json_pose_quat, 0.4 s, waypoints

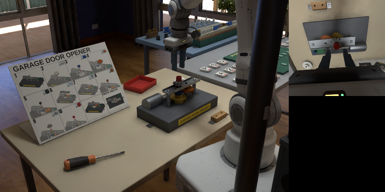R 479 -20 204, 1 0 -100, -25 97 0, 34. Base. Camera -491 636 645, 80 -41 -44, -47 -88 -3
{"arm": {"position": [0.479, -0.020, 0.204], "rotation": [0.004, -0.128, 0.992, 0.000], "gripper": 0.034}, "base": [0.000, 0.000, 0.000]}

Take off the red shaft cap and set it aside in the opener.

{"arm": {"position": [0.475, -0.021, 0.161], "rotation": [0.005, -0.128, 0.992, 0.001]}}
